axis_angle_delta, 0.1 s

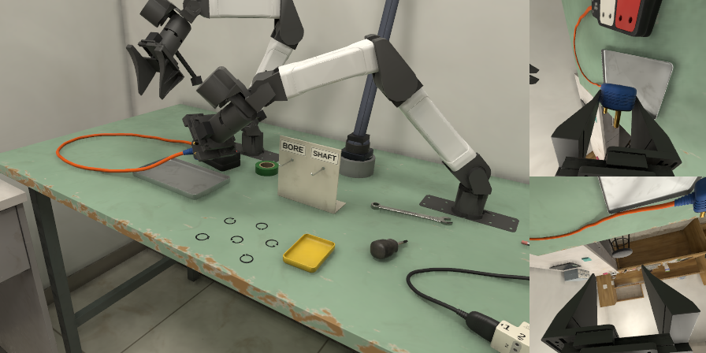R 300 -438 200, 76 1 -65, 1 100 3, 75. L 309 -246 103, -1 -78 -63, 19 62 -76, 53. Camera 1014 400 458, -75 -52 -41, -57 82 2

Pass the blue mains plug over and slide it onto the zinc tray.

right position: 0.0 -0.1 0.0; rotation: 0.35 0.49 -0.80 0.1
left position: 0.0 -0.1 -0.1; rotation: -0.22 -0.76 -0.61 0.2; gripper: 4.8
